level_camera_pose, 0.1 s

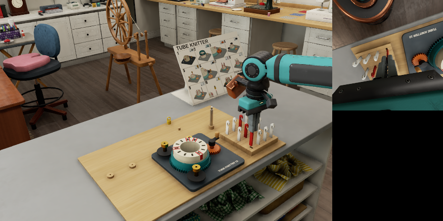R 274 560 911, 0 100 0, -86 0 -51, 4. Camera 674, -2 46 89, 100 5 0
R568640478500600500414500449004

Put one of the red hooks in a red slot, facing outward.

R558632476500600500401500486000
